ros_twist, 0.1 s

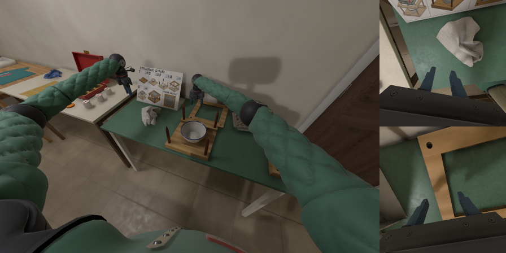R 1012 89 59, -1 0 -100, -22 -98 0, 70. L 880 565 202, 0 0 -100, -58 -81 0, 35. Base. Camera 147 18 681, 69 10 -71, 15 -99 0

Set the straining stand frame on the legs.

right_twist: {linear: {x: 0.000, y: -0.004, z: -0.058}, angular: {x: 0.00, y: 0.00, z: 0.00}}
right_gripper: {position: 0.070}
left_twist: {linear: {x: 0.000, y: 0.000, z: 0.000}, angular: {x: 0.00, y: 0.00, z: 0.00}}
left_gripper: {position: 0.035}
cmd_vel: {linear: {x: 0.000, y: 0.000}, angular: {z: 0.00}}
